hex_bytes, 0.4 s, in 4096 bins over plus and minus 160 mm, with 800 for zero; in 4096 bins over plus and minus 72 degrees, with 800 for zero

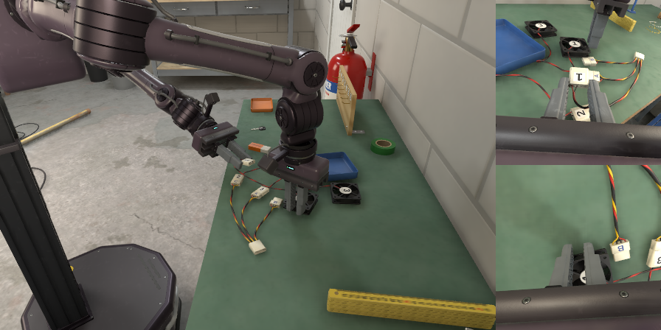R 83 466 589, 1 100 1, -79 0 61, 13. L -28 442 736, 68 30 -67, -67 -11 -73, 23. Camera 491, -2 52 85, 100 3 0

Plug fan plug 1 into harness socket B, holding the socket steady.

822A206FF7FC7AB737A3D8018057FF800800800FFF
